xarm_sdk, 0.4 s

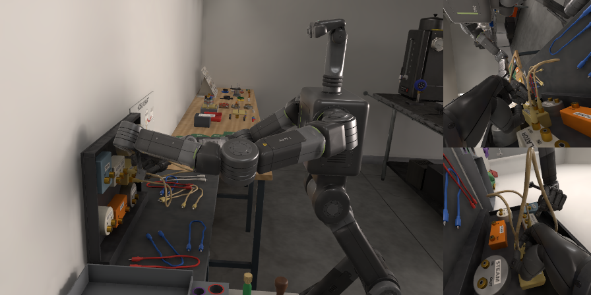R 619 53 987, 72 31 -62, 0 89 45, 0, tips 18 37 104, 19 53 106, 6 45 63, -11 43 56, -22 42 51. L 597 142 1077, 48 -62 -62, 81 58 4, 5, tips 18 -32 106, 18 -62 108, 7 -43 74, -10 -40 66, -22 -39 60. Base. Camera 326 1339 1513, 2 -96 -29, -100 -3 4
right.set_servo_cartesian([619.0, 52.9, 987.3, 143.7, 39.9, 154.6])
right.set_gripper_position(0)
right.move_thumb(18.0, 37.2, 104.2)
right.move_index(19.1, 53.2, 106.4)
right.move_middle(6.2, 45.3, 62.9)
right.move_ring(-10.5, 43.3, 55.8)
right.move_little(-22.0, 41.6, 50.9)
left.set_servo_cartesian([596.6, 142.3, 1076.9, 176.2, 51.7, 122.7])
left.set_gripper_position(49)
left.move_thumb(17.7, -32.2, 106.1)
left.move_index(17.8, -62.2, 107.9)
left.move_middle(6.5, -43.2, 73.7)
left.move_ring(-9.7, -40.4, 66.0)
left.move_little(-21.6, -39.2, 59.9)
base.move(0.0, 0.0, 0.0)

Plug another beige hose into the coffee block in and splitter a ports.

right.set_servo_cartesian([638.4, 44.4, 989.6, 143.4, 40.2, 154.1])
right.set_gripper_position(2)
right.move_thumb(19.9, 55.2, 94.4)
right.move_index(22.9, 36.3, 95.6)
right.move_middle(6.2, 45.4, 63.0)
right.move_ring(-10.3, 42.7, 55.8)
right.move_little(-21.5, 41.4, 51.3)
left.set_servo_cartesian([594.8, 142.9, 1077.9, 176.1, 51.8, 122.6])
left.set_gripper_position(50)
left.move_thumb(17.5, -31.6, 106.5)
left.move_index(17.8, -62.6, 108.0)
left.move_middle(6.5, -43.3, 73.7)
left.move_ring(-9.7, -40.4, 66.1)
left.move_little(-21.4, -39.2, 59.9)
base.move(-0.4, 0.0, 0.0)
